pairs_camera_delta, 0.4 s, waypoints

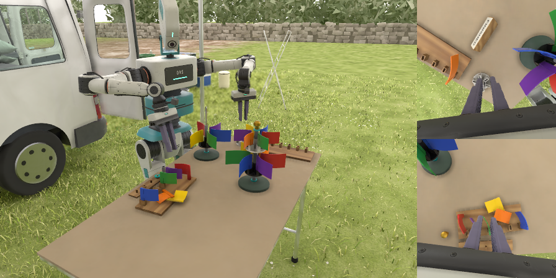R -160 40 1304, 23 95 19, -64 30 -71, 20. L 198 -119 1714, 3 87 49, -97 15 -20, 20. Base. Camera 1527, -1 -93 -38

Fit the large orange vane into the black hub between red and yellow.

R: position x=+0 y=+0 z=+0 | L: position x=+30 y=-1 z=+15 rotation rx=-0.8 ry=-21.4 rz=-13.1 | base forward=+0 left=+0 turn_left=+0.0
